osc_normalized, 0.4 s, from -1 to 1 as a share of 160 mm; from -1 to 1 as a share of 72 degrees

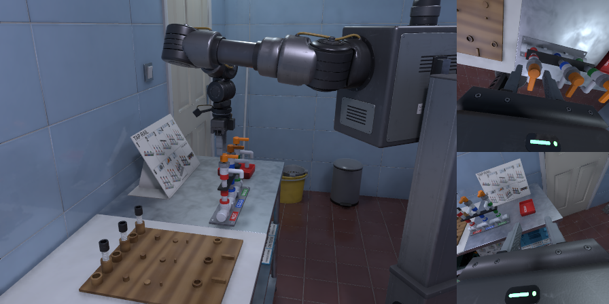R 605 -215 293, 66 67 -34, 71 -70 0, 48. L 482 370 272, 1 1 -100, 82 -58 0, 42. Camera -646 788 682, 88 -35 -33, -37 -93 -1

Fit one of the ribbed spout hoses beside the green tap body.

[0.000, 0.000, 0.000, 0.000, 0.000, 0.000, 0.13, -0.005, 0.480, 0.009, 0.050, -0.050, -0.051, 0.24]
